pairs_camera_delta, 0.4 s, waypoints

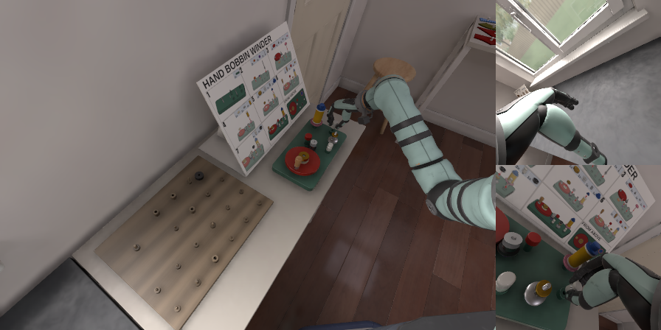R 283 -133 804, -4 60 80, -62 -64 45, 9, tips 13 29 104, 20 50 105, 5 50 105. L -120 418 47, -3 61 79, 100 -5 7, 81, tips 13 10 103, 18 -89 104, 3 -90 105. Base. Camera 612, 3 -61 -79

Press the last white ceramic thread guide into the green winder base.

R: position x=+0 y=+6 z=+6 rotation rx=+0.4 ry=-0.7 rz=+0.0 grip=-9 thumb thumb_x=+1 thumb_y=+8 thumb_z=-2 index index_x=-1 index_y=-4 index_z=-1 middle middle_x=+1 middle_y=-4 middle_z=-2 | L: position x=+0 y=+0 z=+0 rotation rx=+0.1 ry=+0.0 rz=+0.0 | base forward=+0 left=+0 turn_left=+0.0
